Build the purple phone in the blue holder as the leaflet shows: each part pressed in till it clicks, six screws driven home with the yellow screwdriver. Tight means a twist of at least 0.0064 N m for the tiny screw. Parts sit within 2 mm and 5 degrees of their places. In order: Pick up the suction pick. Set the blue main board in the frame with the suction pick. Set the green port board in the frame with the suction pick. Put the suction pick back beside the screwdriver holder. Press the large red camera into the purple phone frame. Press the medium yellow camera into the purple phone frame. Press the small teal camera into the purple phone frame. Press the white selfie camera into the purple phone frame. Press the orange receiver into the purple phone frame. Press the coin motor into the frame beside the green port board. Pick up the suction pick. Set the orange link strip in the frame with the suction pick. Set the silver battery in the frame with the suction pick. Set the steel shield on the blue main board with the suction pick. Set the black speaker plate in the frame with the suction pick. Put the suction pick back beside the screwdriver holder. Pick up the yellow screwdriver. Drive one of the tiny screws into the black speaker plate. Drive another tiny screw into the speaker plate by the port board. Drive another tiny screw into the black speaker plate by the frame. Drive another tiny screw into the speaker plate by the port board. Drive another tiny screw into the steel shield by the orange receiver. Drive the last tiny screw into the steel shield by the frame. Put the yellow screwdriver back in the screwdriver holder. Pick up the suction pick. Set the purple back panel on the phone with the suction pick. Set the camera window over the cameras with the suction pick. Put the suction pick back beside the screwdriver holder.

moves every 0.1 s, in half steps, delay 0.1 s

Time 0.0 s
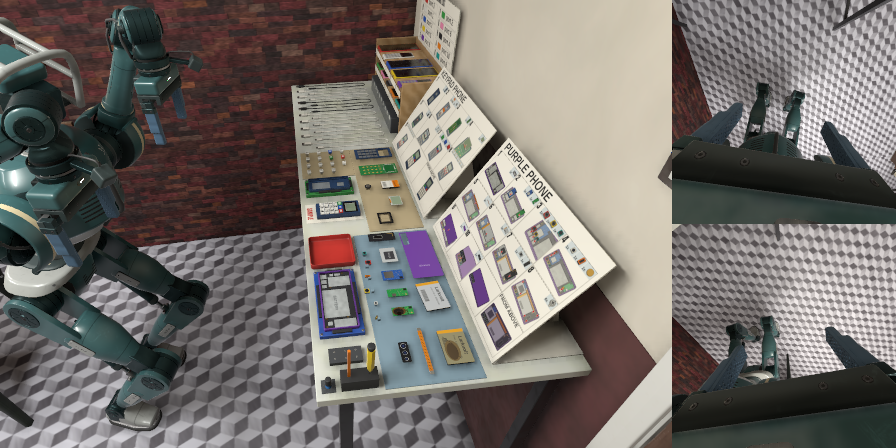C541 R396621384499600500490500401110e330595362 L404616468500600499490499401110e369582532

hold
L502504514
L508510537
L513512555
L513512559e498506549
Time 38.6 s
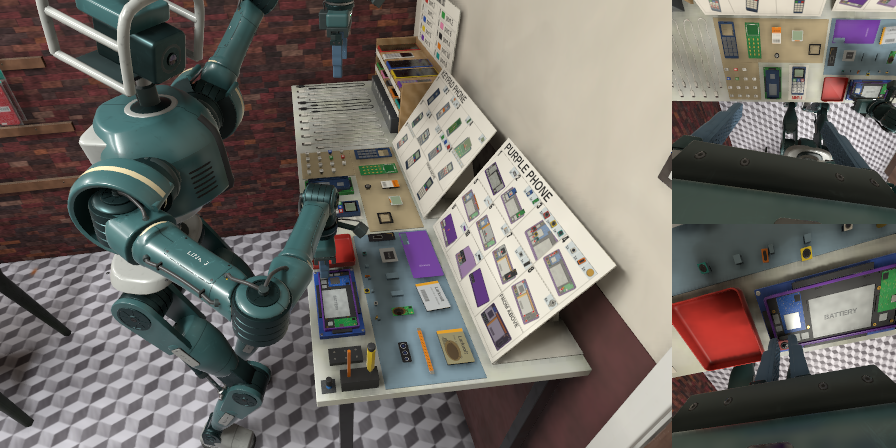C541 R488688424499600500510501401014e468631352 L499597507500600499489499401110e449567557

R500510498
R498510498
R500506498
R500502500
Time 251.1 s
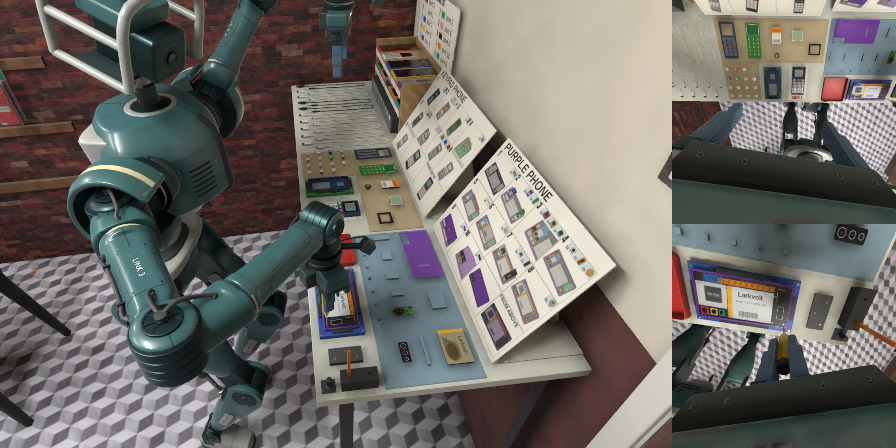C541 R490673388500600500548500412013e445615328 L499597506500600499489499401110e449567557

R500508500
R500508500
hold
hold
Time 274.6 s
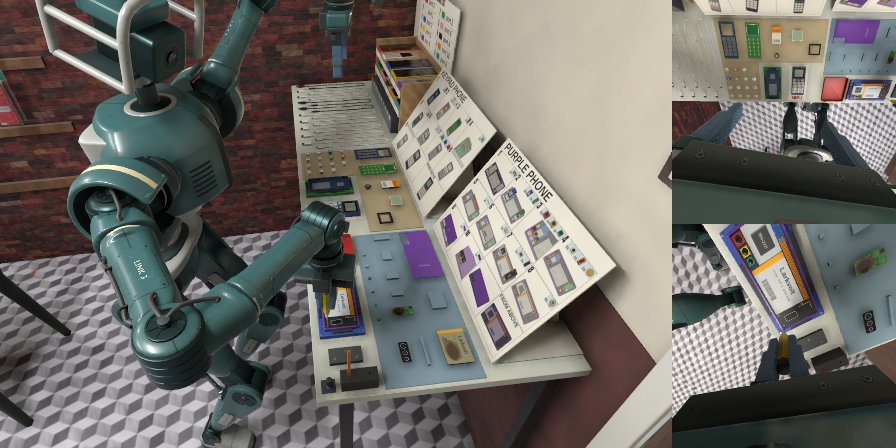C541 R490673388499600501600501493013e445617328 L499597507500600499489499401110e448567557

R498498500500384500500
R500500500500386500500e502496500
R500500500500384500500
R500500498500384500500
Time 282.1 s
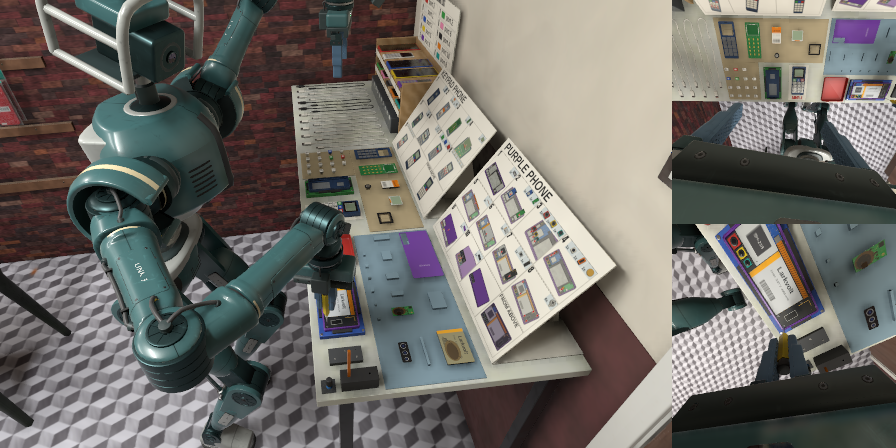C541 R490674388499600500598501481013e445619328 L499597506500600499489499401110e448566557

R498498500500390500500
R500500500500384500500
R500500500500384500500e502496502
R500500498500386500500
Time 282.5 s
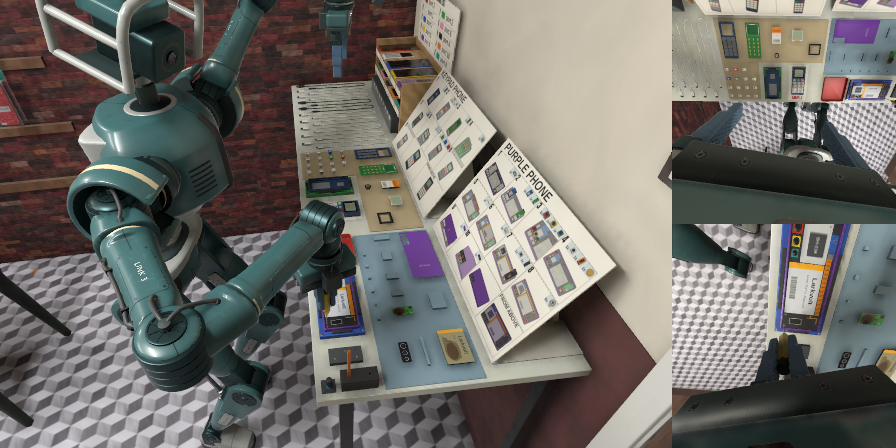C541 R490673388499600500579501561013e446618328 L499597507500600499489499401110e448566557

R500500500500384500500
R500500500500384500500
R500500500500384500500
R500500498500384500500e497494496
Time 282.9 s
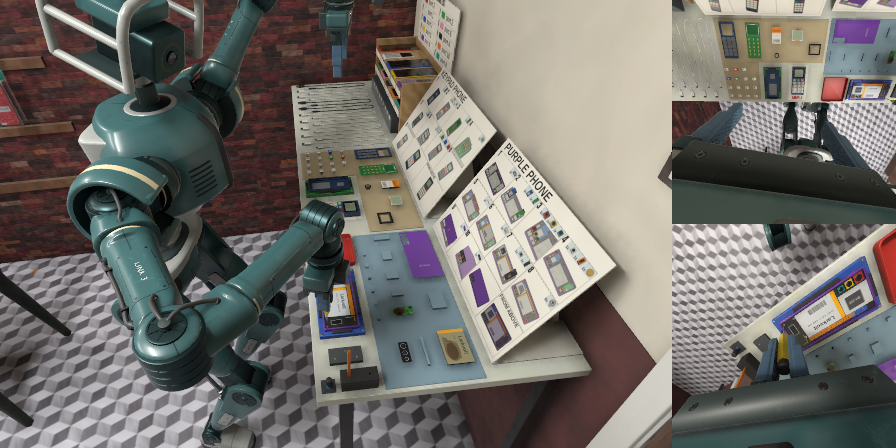C541 R490673388500600500507500600013e445619328 L499597507500600499489499401110e448566557

R500500498500384500500
R502500500500382500500
R500500500500384502500
R500500500500384502500
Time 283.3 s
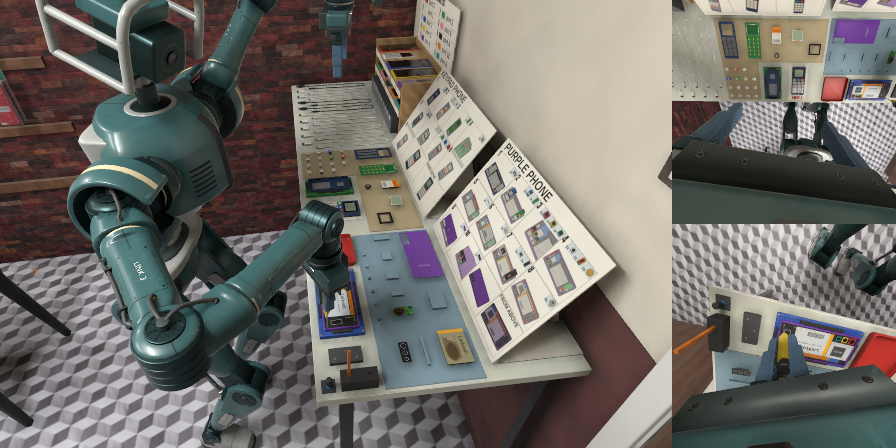C541 R490673388500600500429500571013e445618328 L499597507500600499489499401110e448567557

R500500500502384500500e500496500
R502502500502384500500
R502500500500384500500
R500500500500384500500
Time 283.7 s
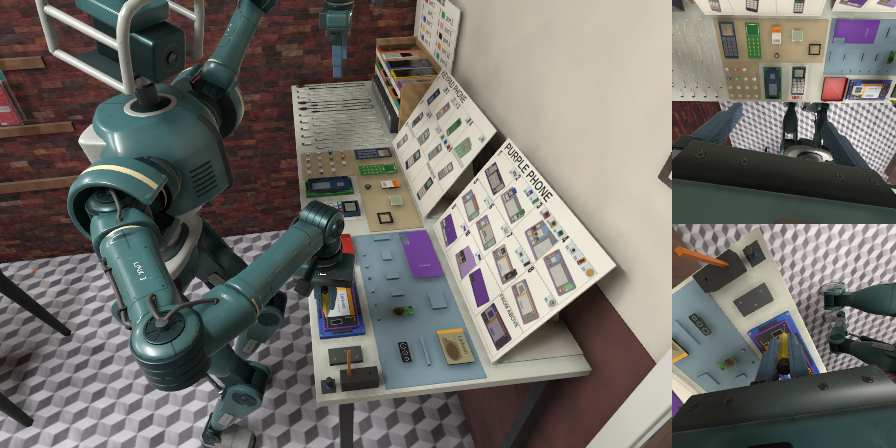C541 R490673388500600500400500493013e445618328 L499597507500600499489499401110e448567557

R500500500500384500500
R500500500500382500500e500494498
R500500502500384500500
R500500502500384500500
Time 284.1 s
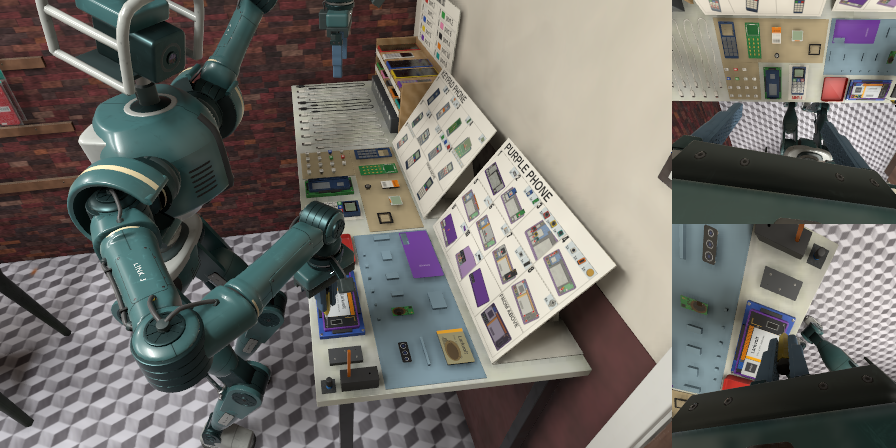C541 R490673388500600500440500420013e445618328 L499597506500600499489499401110e448566557

R500502500500384500500
R500502500500384500500
R500502500500384500500
R500502500500390500500e502496502
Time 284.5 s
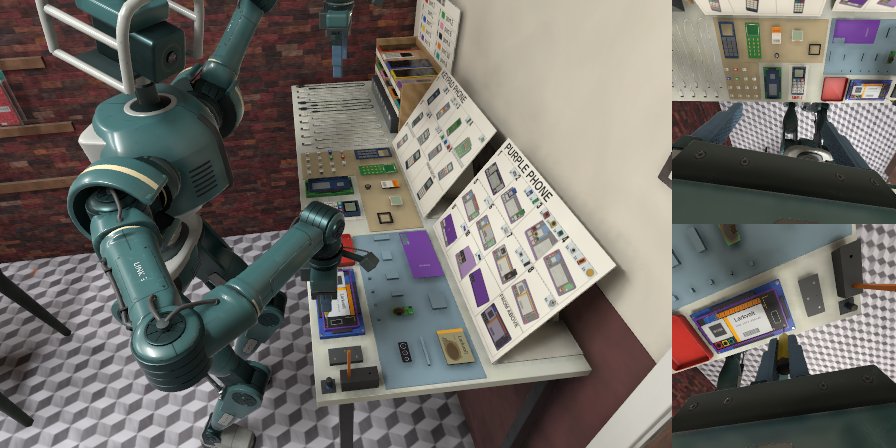C541 R490673388500600501520501402013e445619328 L499597507500600499489499401110e448567557

R500504500500430500500
R500504500
R500506500500496500500
R500508500
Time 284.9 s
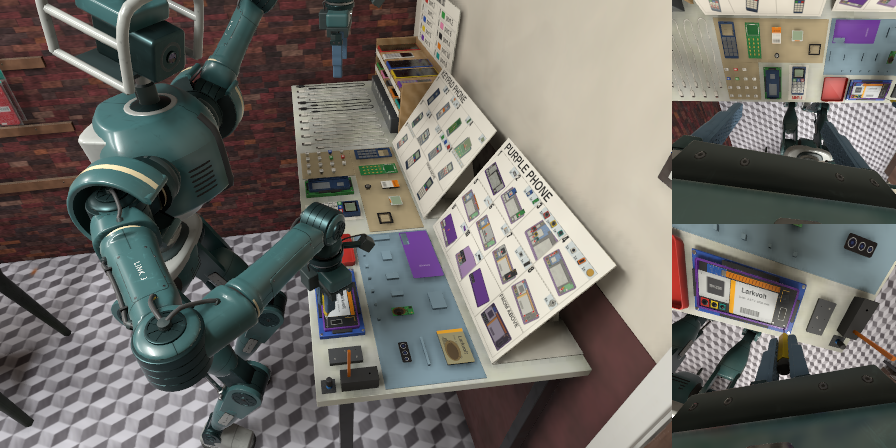C541 R490674388500600501558501418013e445618328 L499597507500600499489499401110e448566557

hold
hold
hold
hold
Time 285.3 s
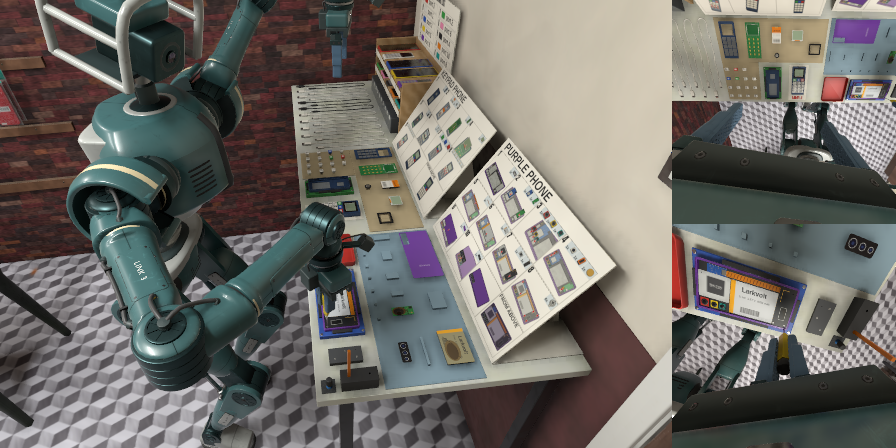C541 R490674388500600500558501419013e445618328 L499597507500600499489499401110e448566557

hold
R500508500500548500500
R500508500500596500500
R500508498500614500500
R500508498500618500500
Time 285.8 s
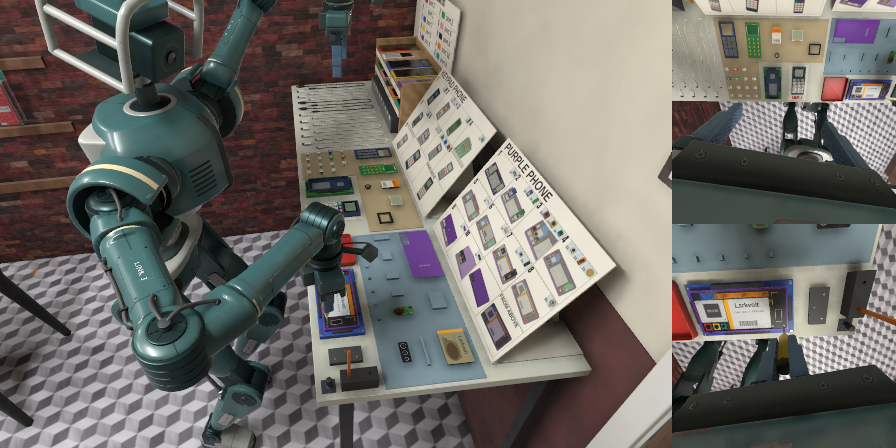C541 R490674388500600500519500402013e445619328 L499597507500600499489499401110e448566557

R500508498500618500500e500498500
R500508498500618500500e500494500
R500508498500618500500
R500508498500620500500
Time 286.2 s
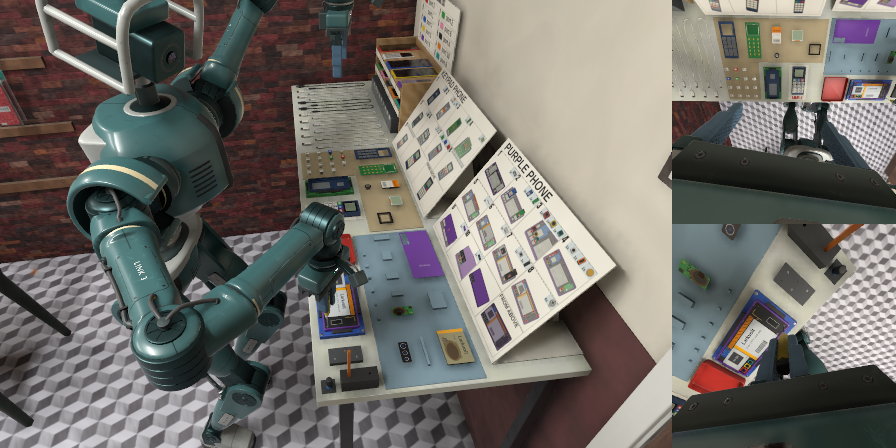C541 R490674388500600500438500421013e445618328 L499597507500600499489499401110e448567557

R500508498500618500500
R500508500500620500500
R500508500500620500500
R500508500500620500500e500502500
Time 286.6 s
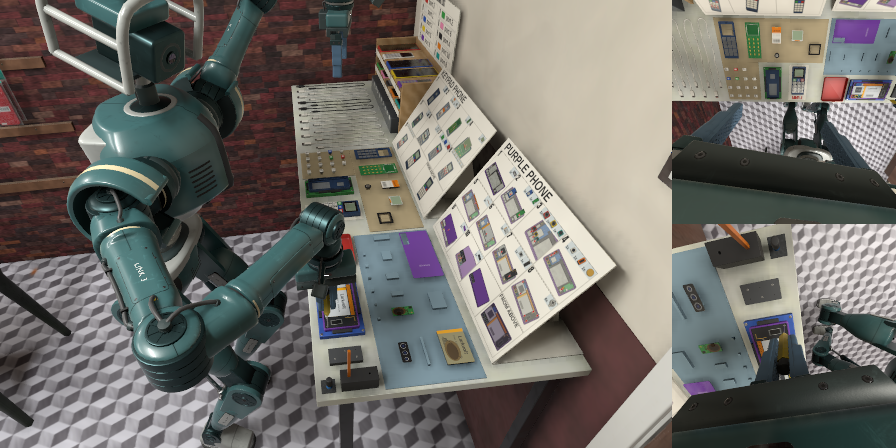C541 R490674388500600500400500506013e445619328 L499597507500600499489499401110e448567557

R500508500500618500500e497496496
R500508500500618500500
R498508500500618500500
R498508500500620500500
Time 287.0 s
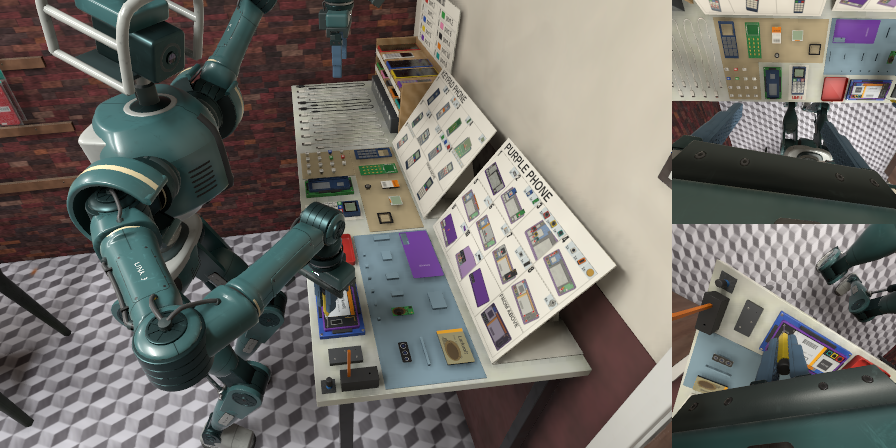C541 R490674388499600500438500578013e446619328 L499597507500600499489499401110e448567557

R500508500500620500500
R500508500500618500500e500500500
R500508500500618500500e500498500
R500508500500618500500e500500500
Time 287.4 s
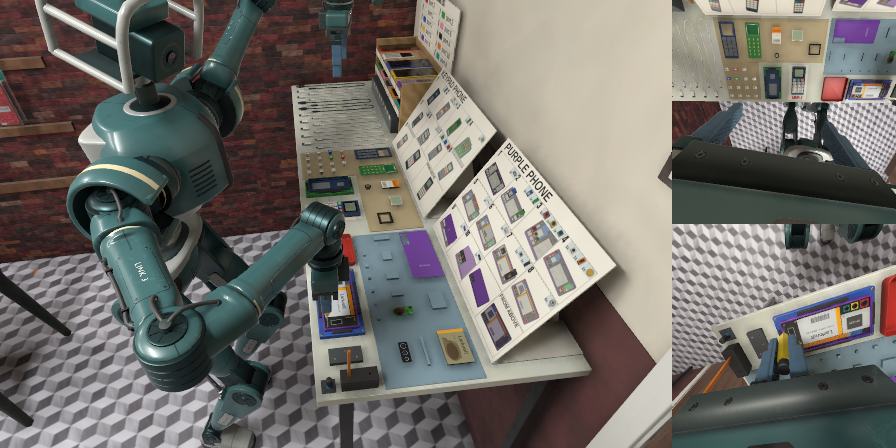C541 R490674388499600500519500598013e446619328 L499597507500600499489499401110e448566557

R500508500500618500500
R500508500500618500500
R500508500500618500500
R500508500500618500500
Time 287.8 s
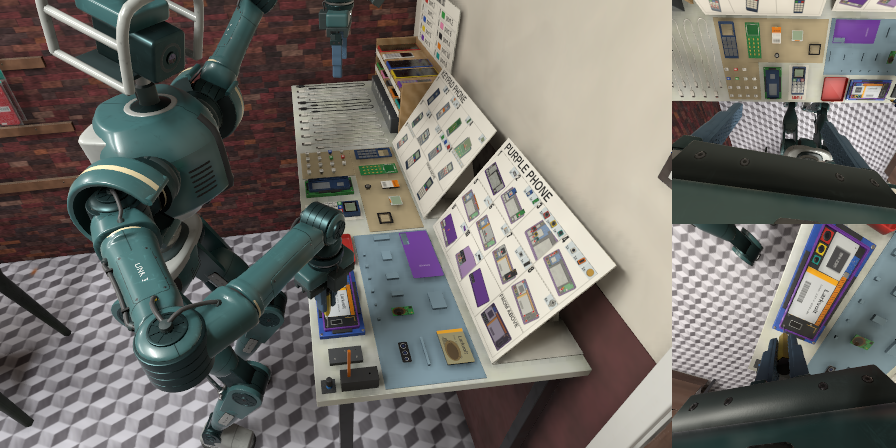C541 R490674388499600500586500550013e446620328 L499597507500600499489499401110e448567557

R500508500500618500500e500500500
R500506500500612500500e500498500
R500502500500572500500
R500496500500520500500
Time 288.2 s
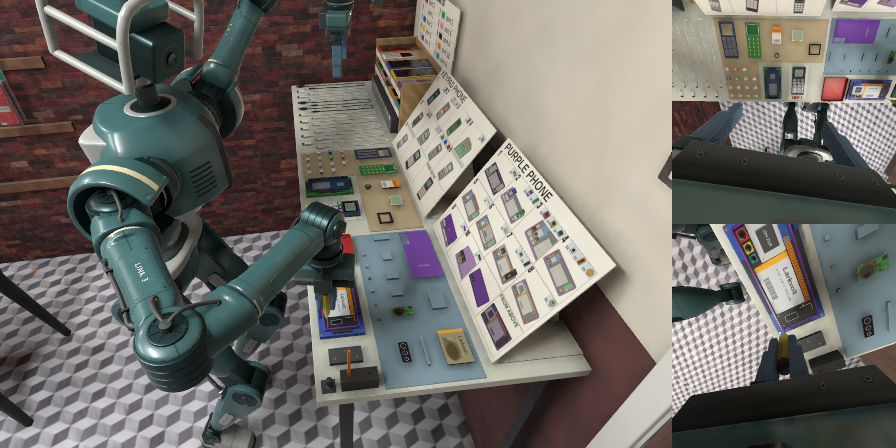C541 R490674388500600500599500484013e446619328 L499597507500600499489499401110e448567557

R500494500500462500500
R498494500500416500500
R498498500500394500500
R500498498500390500500
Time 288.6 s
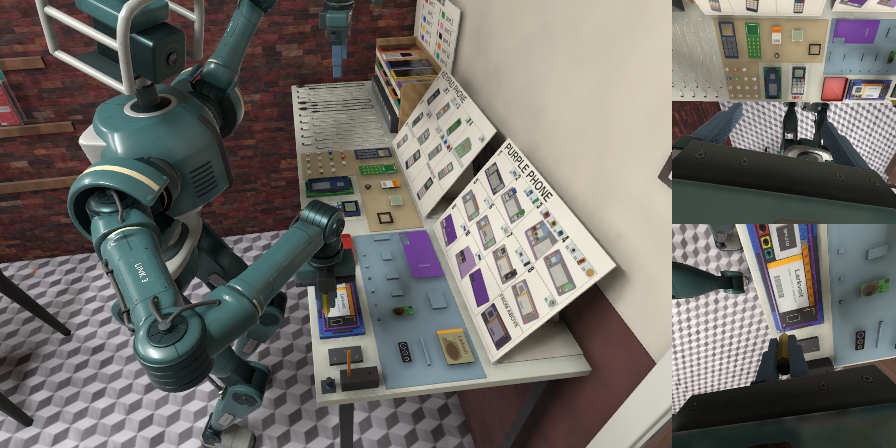C541 R490673388500600500598500520013e446619328 L499597507500600499489499401110e448567557

R500496498500388500500e498494498
R500496500500396500500
R500496500500432500500
hold
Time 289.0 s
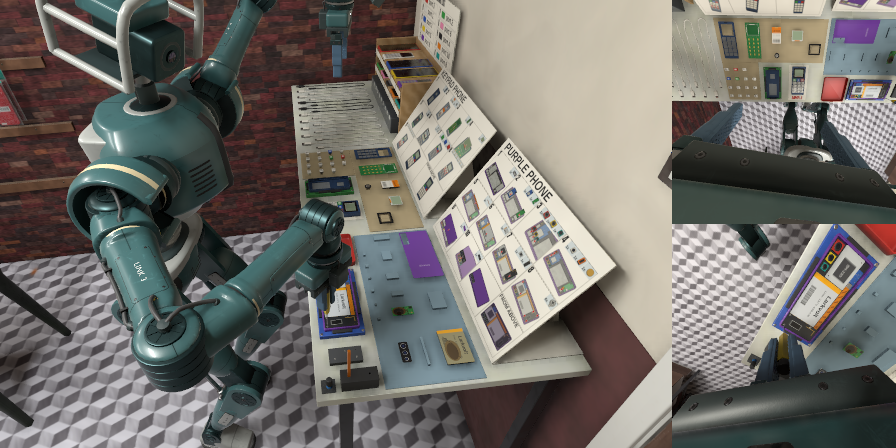C541 R490672388500600500557500582013e445619328 L499597507500600499489499401110e448566557

hold
R500500500500500500500
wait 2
R500506500
R500512500
R500512500
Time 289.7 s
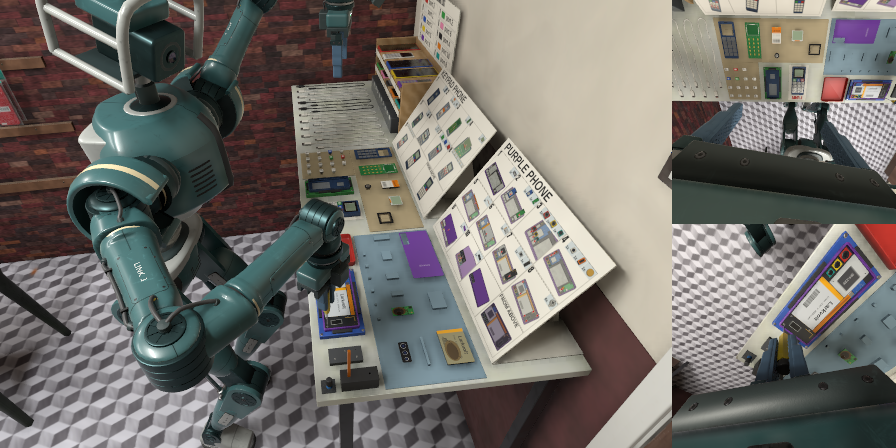C541 R490672388500600500553500585013e445619328 L499597507500600499489499401110e448566557

R500508500
R500506500
R500510500
hold
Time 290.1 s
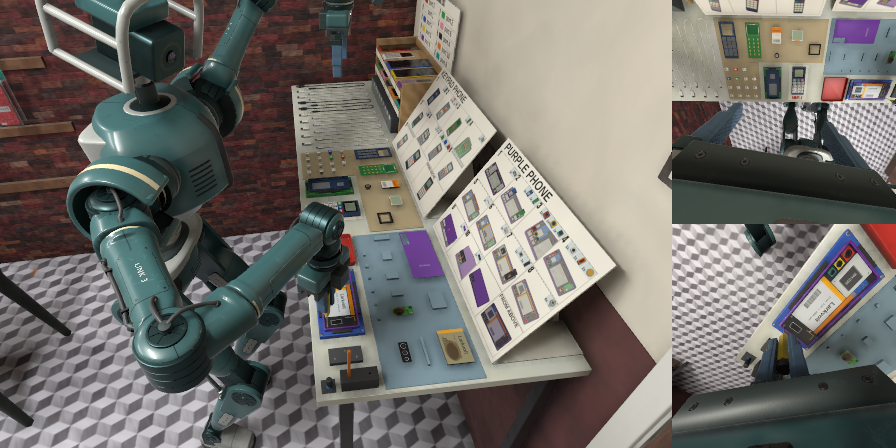C541 R490674388500600500553500585013e445620328 L499597507500600499489499401110e448566557

hold
hold
hold
hold
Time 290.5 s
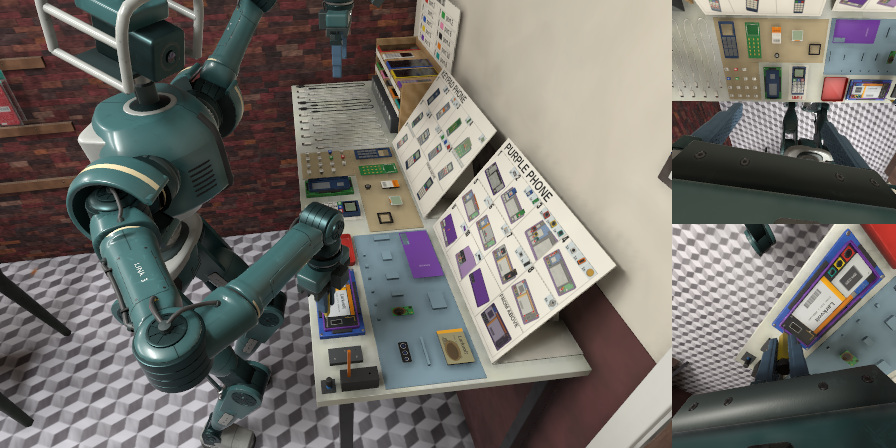C541 R490674388500600500553500585013e445620328 L499597507500600499489499401110e448566557

R500502500
R500498502
hold
hold
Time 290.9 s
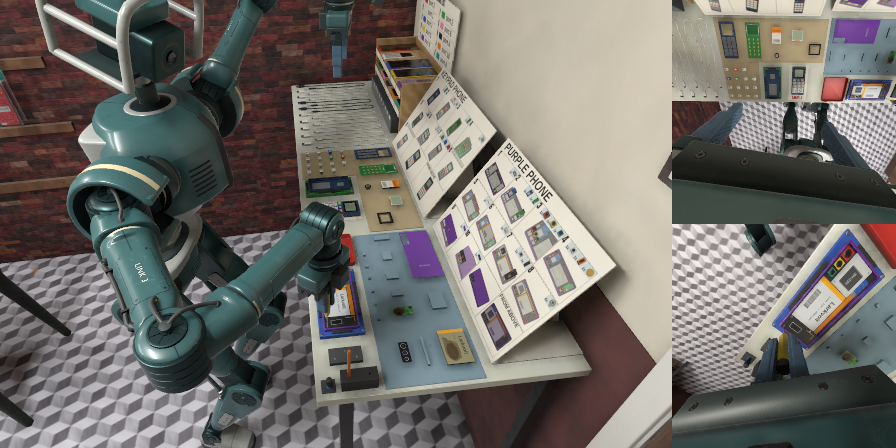C541 R490674388500600500553500585013e445620328 L499597507500600499489499401110e448566557

R500502500
R500504500
R500506500
R500510500
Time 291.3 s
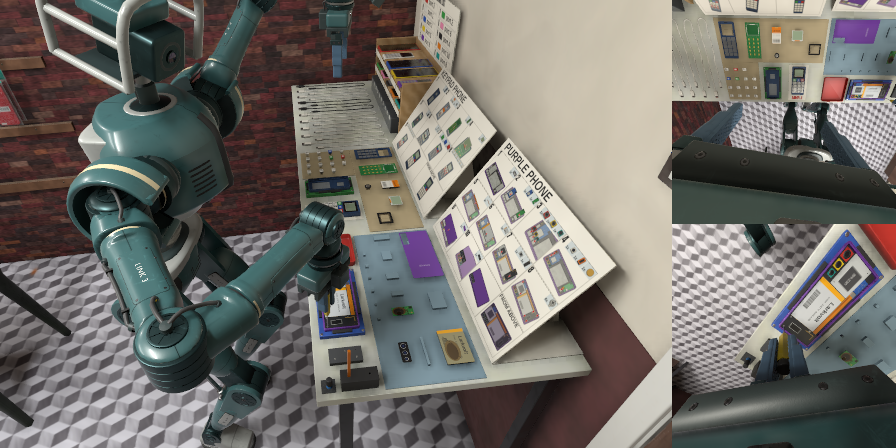C541 R490674388500600500553500585013e445620328 L499597507500600499489499401110e448566557

hold
hold
hold
hold
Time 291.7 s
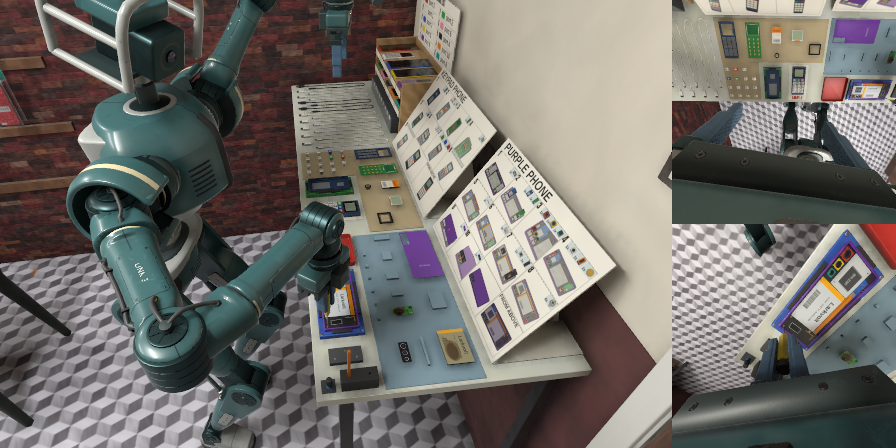C541 R490674388500600500553500585013e446620328 L499597507500600499489499401110e448566557

hold
R500510500500544500500
R502510500500590500500
R502510500502610500500e498500498
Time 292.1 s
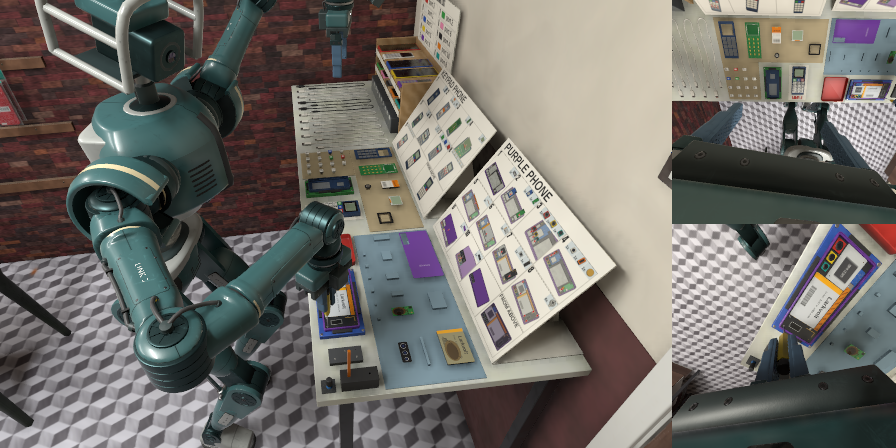C541 R490674388500600500570500571013e446620328 L499597507500600499489499401110e448566557

R502510500502610500500e498498498
R500510500500612500500e500500500
R500510500500606500500
R500510498500568500500
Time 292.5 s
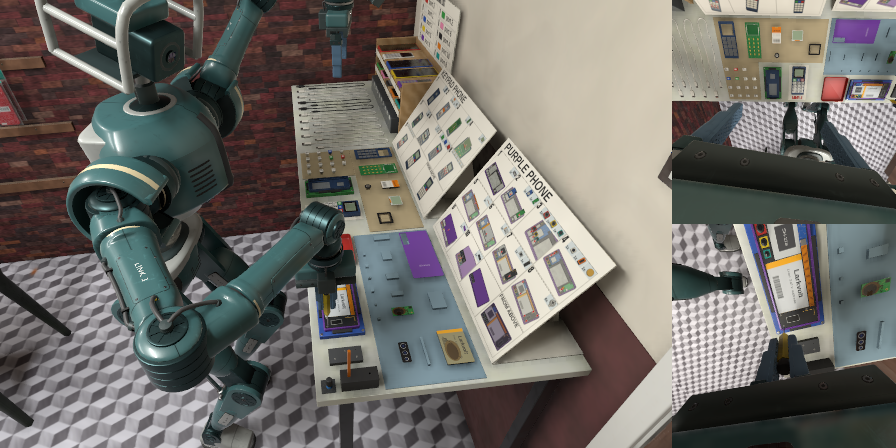C541 R490674388500600500600500499013e446619328 L499597507500600499489499401110e448566557

R500508498500526502500
R500502498
R500496500500502500500
R500492500
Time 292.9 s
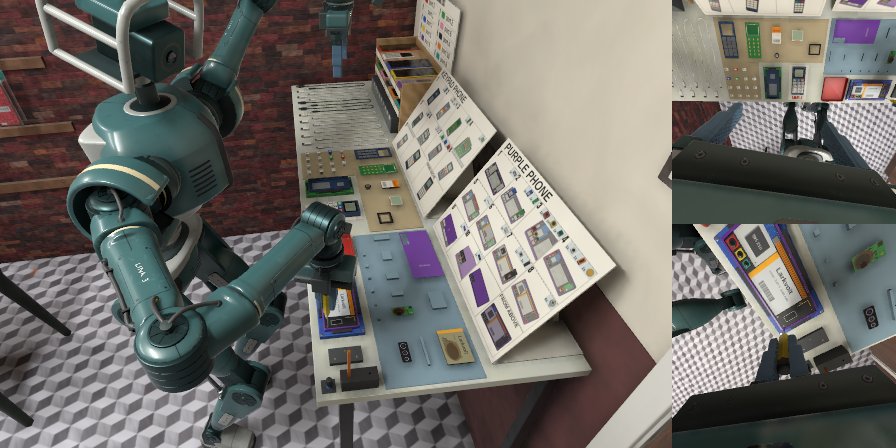C541 R490674388499600500598501479013e446620328 L499597507500600499489499401110e448566557

R500490500
R500492500
hold
hold
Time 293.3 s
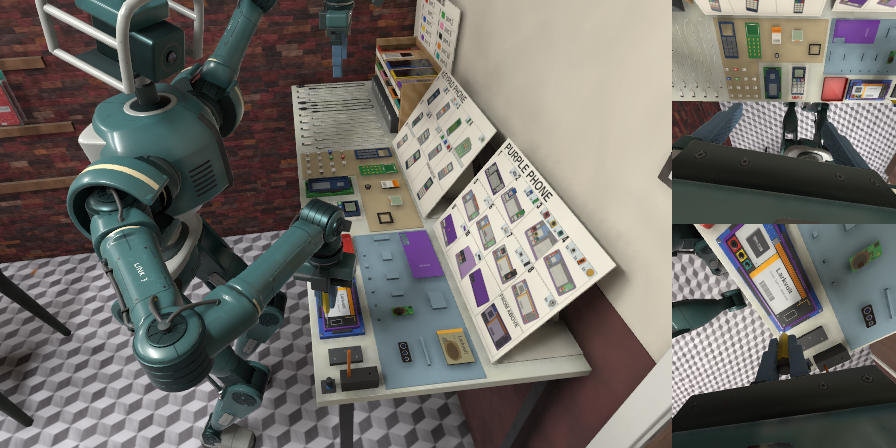C541 R490672388500600500598500479013e445619328 L499597507500600499489499401110e448566557

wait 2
R500498498500480500500
R501496496500456500500
R505494491500426500500
R510496486500400500500
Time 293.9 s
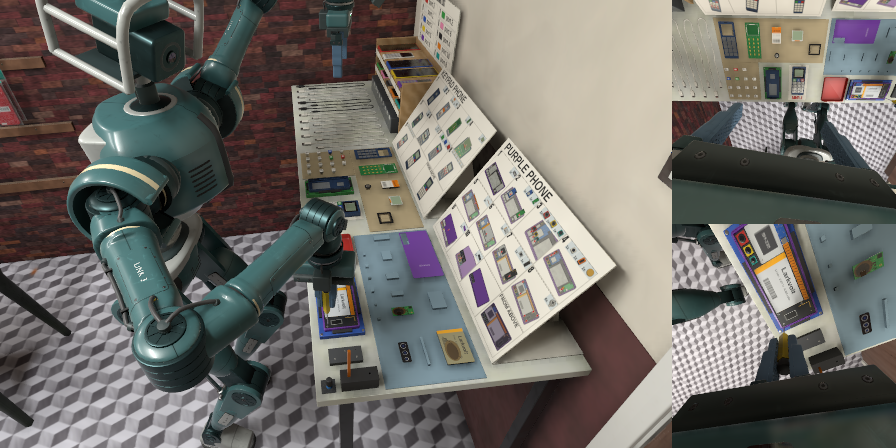C541 R490671388500600500600500500013e445619328 L499597507500600499489499401110e448566557

R515496479500386500500
R518498473500384500500e493492495
R521498468500386500500
R523500464500384500500
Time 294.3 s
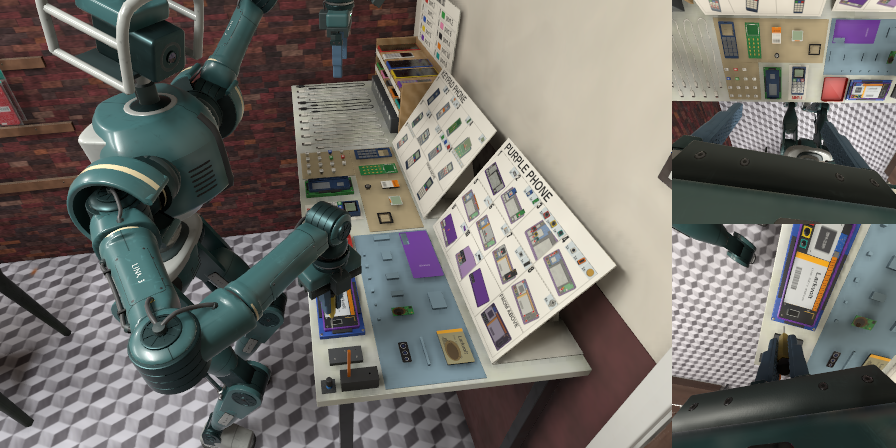C541 R494671383499600500568500573013e444618327 L499597507500600499489499401110e448567557

R521504466500386500500
R518508471500384500500
R513510480500384500500
R510512486500386498500
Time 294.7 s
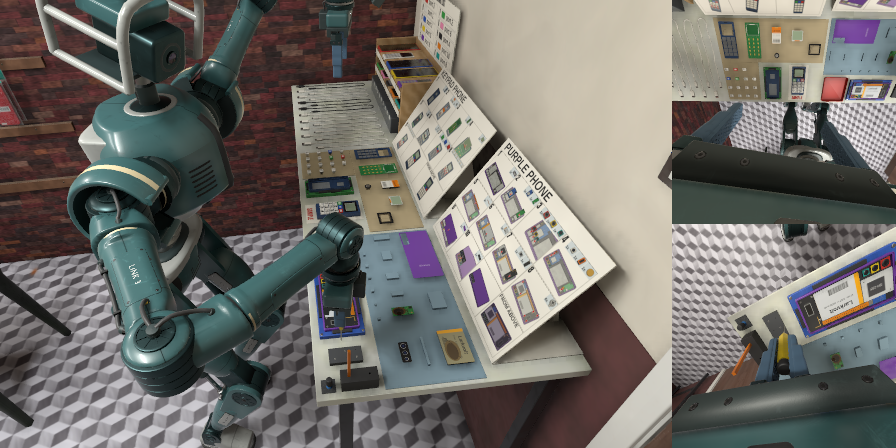C541 R498672376499600500490500600013e442619326 L499597507500600499489499401110e448567557

R507510491500396498500e498496498
R501508496500412500500
R500504500500446500500
R500502500
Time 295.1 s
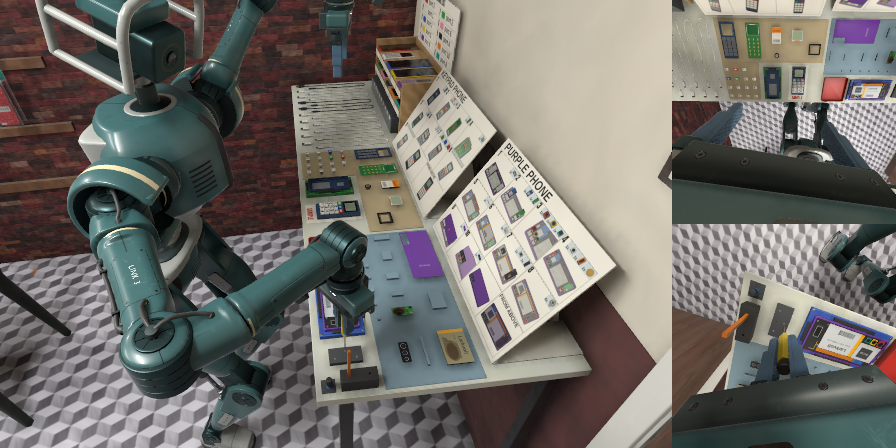C541 R499673375500600500432500574013e442619326 L499597507500600499489499401110e448567557

hold
hold
hold
R500508500
R502514500
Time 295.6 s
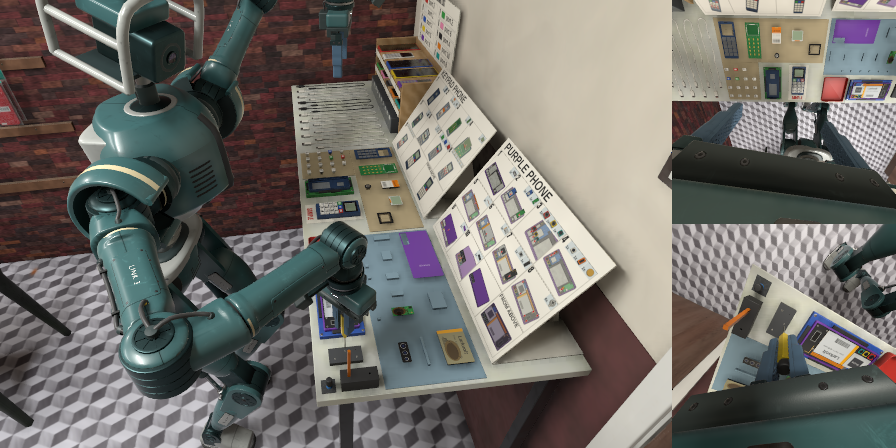C541 R499674375500600500426500568013e442619326 L499597507500600499489499401110e448567557

R502514500
R500510500
R498506500500498500500
hold
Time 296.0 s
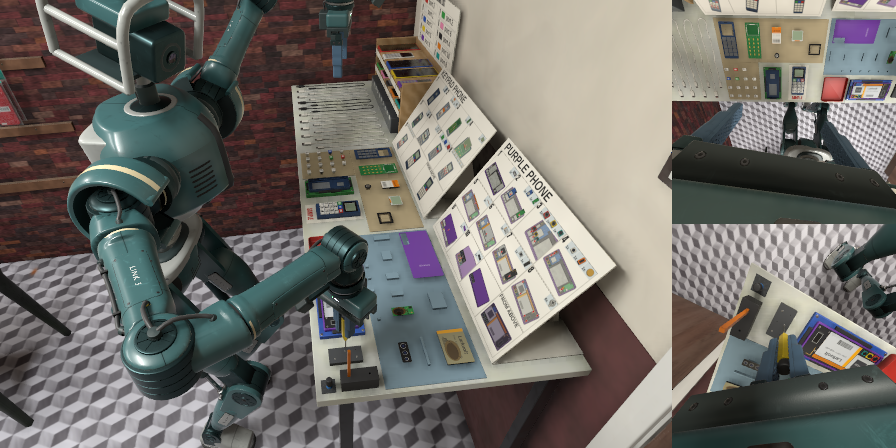C541 R499676375500600500426500568013e442620326 L499597507500600499489499401110e448567557

hold
R498500500
R498496500
hold
